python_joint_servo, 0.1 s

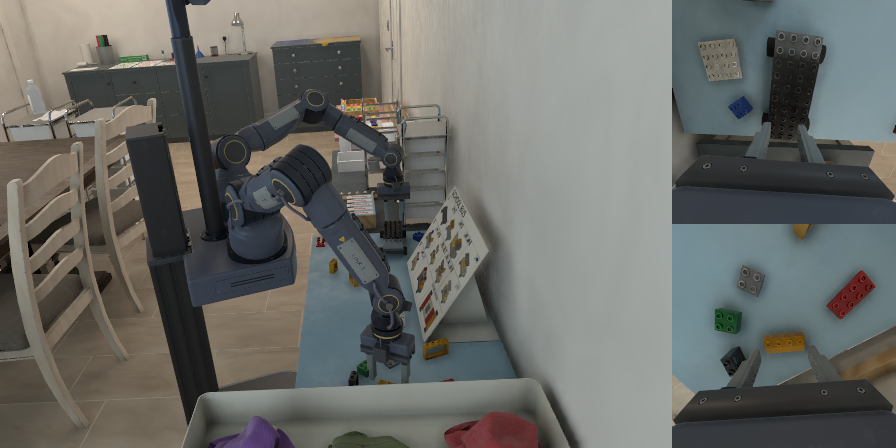R joints 78 44 22 101 -57 29 -59, 258 -543 48, 0 0 -100, 69 -73 0, 67. L joints 14 70 27 69 -57 58 -78, 591 162 91, 0 0 -100, -93 37 0, 37. Torso joints 587. Base. Camera -108 -1428 883, 26 87 -42, 94 -32 -7
right.servo_j([1.356, 0.776, 0.381, 1.770, -0.987, 0.502, -1.022])
right.gripper.move(0.067)
left.servo_j([0.236, 1.224, 0.470, 1.201, -0.988, 1.015, -1.357])
left.gripper.move(0.037)
torso.move(0.587)
base.move(0.000, 0.000, 0.000)

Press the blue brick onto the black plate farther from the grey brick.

right.servo_j([1.356, 0.779, 0.379, 1.770, -0.989, 0.499, -1.022])
left.servo_j([0.197, 1.252, 0.459, 1.105, -0.947, 1.055, -1.260])
left.gripper.move(0.035)
